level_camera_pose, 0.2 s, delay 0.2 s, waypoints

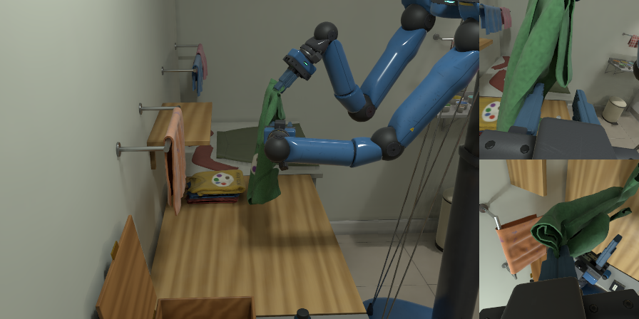R 126 383 1532, -65 72 -24, 67 70 25, 5. L 132 507 1512, 13 4 99, 99 0 -13, 42. Base. Camera 901, 0 38 92, 100 1 0
R531596633435572476567570525005 L533627628513504599599500487042 B500500500

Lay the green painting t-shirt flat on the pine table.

R531595633435572476567569525002 L533622626513504599599500487042
